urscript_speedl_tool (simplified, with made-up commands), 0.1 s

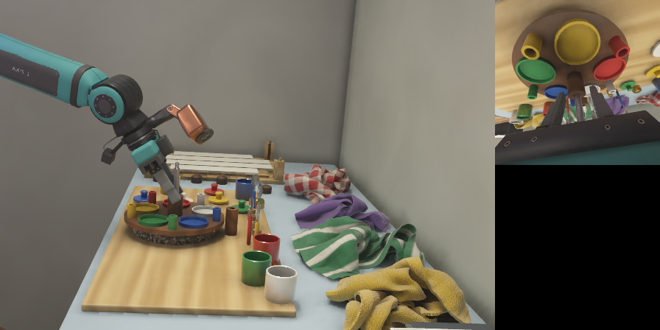R -126 333 1178, 56 83 2, -3 0 100, 46. Camera 428, 1 22 98, 100 -7 0

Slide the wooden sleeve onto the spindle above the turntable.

speedl(in_tool([-0.156, 0.002, 0.009, -0.04, 0.65, 0.03]), a=5)
rq_move(149)
